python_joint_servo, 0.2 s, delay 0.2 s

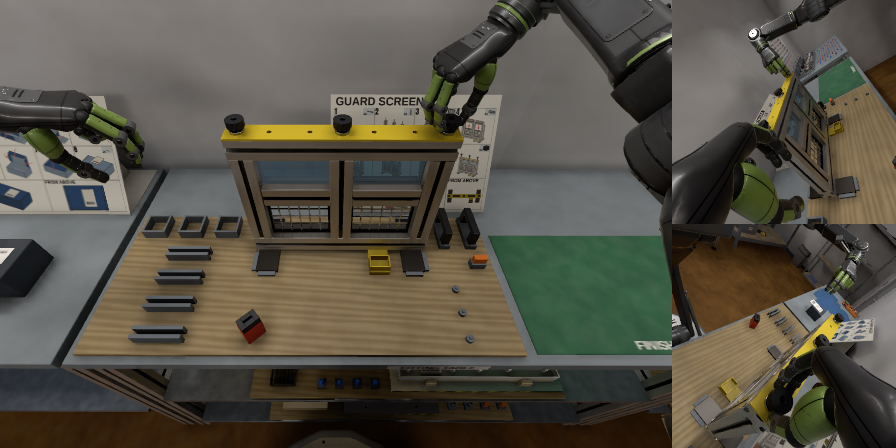R joints 99 24 -78 37 121 -106 -84, 570 -190 354, 0 0 -100, -30 95 0, 25, tips 15 27 124, 24 68 126, 7 66 125, -10 40 64, -21 39 58. L joints 112 76 -104 88 145 -68 -65, 465 322 342, 12 -32 -94, -32 88 -34, 43, tips 15 -18 125, 24 -76 125, 6 -75 125, -10 -41 66, -22 -39 60. Torso joints 460. Base. Head 0 49. Camera 102 1 626, 66 0 -75, 0 -100 0
right.servo_j([1.734, 0.419, -1.361, 0.647, 2.115, -1.845, -1.460])
right.gripper.move(0.025)
right.move_thumb(0.015, 0.027, 0.124)
right.move_index(0.024, 0.068, 0.126)
right.move_middle(0.007, 0.066, 0.125)
right.move_ring(-0.010, 0.040, 0.064)
right.move_little(-0.021, 0.039, 0.058)
left.servo_j([1.960, 1.323, -1.815, 1.541, 2.527, -1.191, -1.130])
left.gripper.move(0.043)
left.move_thumb(0.015, -0.018, 0.125)
left.move_index(0.024, -0.076, 0.125)
left.move_middle(0.006, -0.075, 0.125)
left.move_ring(-0.010, -0.041, 0.066)
left.move_little(-0.022, -0.039, 0.060)
torso.move(0.460)
base.move(0.000, 0.000, 0.000)
head.move(0.000, 0.849)

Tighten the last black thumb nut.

right.servo_j([1.731, 0.574, -1.386, 0.925, 2.123, -1.614, -1.142])
right.gripper.move(0.010)
right.move_thumb(0.016, 0.042, 0.121)
right.move_index(0.023, 0.060, 0.124)
right.move_middle(0.007, 0.061, 0.123)
right.move_ring(-0.010, 0.040, 0.061)
right.move_little(-0.020, 0.040, 0.055)
left.move_ring(-0.010, -0.041, 0.065)
left.move_little(-0.021, -0.039, 0.059)
